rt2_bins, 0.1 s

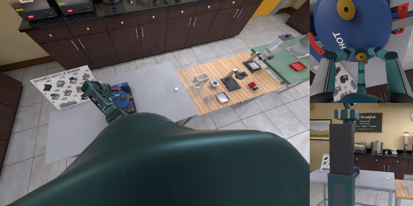R 549 204 170, -7 6 -100, -72 68 9, 38, tips 0 -27 153, 24 14 153, -23 13 153. Base. Camera 88 -18 897, 41 -13 -90, -30 -95 0

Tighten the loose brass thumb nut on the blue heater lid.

0 128 128 128 128 128 128 190 128 128 128 128 128 128 128 128 128 128 128 128
